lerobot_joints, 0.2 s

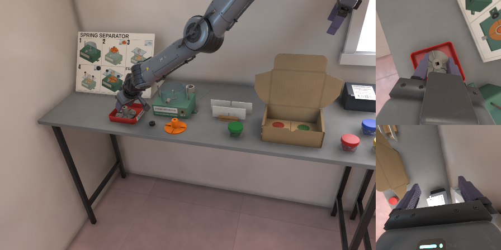R joints -10 12 -38 141 5 -106 150, 304 -56 336, 28 20 -94, 89 -43 17, 94. L joints 5 34 36 33 -21 -12 18, 366 777 53, 53 41 -74, 62 -79 0, 46. Torso joints 620. Base. Camera -763 559 697, 82 -4 -57, -9 -99 -7
{"right_j1.pos": -10.1, "right_j2.pos": 11.7, "right_j3.pos": -37.7, "right_j4.pos": 140.6, "right_j5.pos": 4.7, "right_j6.pos": -105.7, "right_j7.pos": 149.6, "right_grip.pos": 100, "left_j1.pos": 4.7, "left_j2.pos": 34.3, "left_j3.pos": 35.7, "left_j4.pos": 32.5, "left_j5.pos": -21.2, "left_j6.pos": -11.9, "left_j7.pos": 18.3, "left_grip.pos": 49, "t1.pos": 619.6, "forward.pos": 0.0, "left.pos": 0.0, "turn_left.pos": 0.0}

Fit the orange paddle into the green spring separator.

{"right_j1.pos": -10.1, "right_j2.pos": 11.7, "right_j3.pos": -37.7, "right_j4.pos": 140.6, "right_j5.pos": 4.7, "right_j6.pos": -105.5, "right_j7.pos": 149.7, "right_grip.pos": 100, "left_j1.pos": -3.9, "left_j2.pos": 32.6, "left_j3.pos": 37.8, "left_j4.pos": 49.4, "left_j5.pos": -23.8, "left_j6.pos": -19.7, "left_j7.pos": 26.1, "left_grip.pos": 49, "t1.pos": 620.1, "forward.pos": -0.1, "left.pos": 0.1, "turn_left.pos": 0.0}
